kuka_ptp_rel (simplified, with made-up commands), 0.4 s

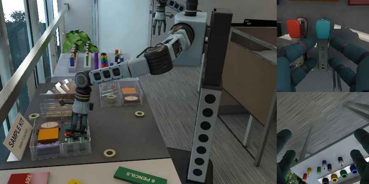R joints 118 107 -89 135 105 -115 -49, 271 -388 1061, 0 0 -100, 17 98 0, 90, tips 19 -53 131, 19 53 131, -19 53 131, -19 -53 131. L joints 62 86 -83 88 -104 62 -53, 429 568 828, 13 19 -97, 50 -86 -10, 19, tips 19 18 131, 19 -18 131, -19 -18 131, -19 18 131. Torso joints 682. Base. Camera -32 1424 1451, 21 -88 -42, -97 -25 4

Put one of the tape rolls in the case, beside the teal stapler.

R: PTP_REL {A1 0.01, A2 0.06, A3 0.01, A4 0.02, A5 -0.01, A6 -0.01, A7 -0.03}
L: PTP_REL {A1 2.18, A2 2.15, A3 2.37, A4 2.48, A5 0.66, A6 4.52, A7 -0.76}
L: GRIP(19.4)
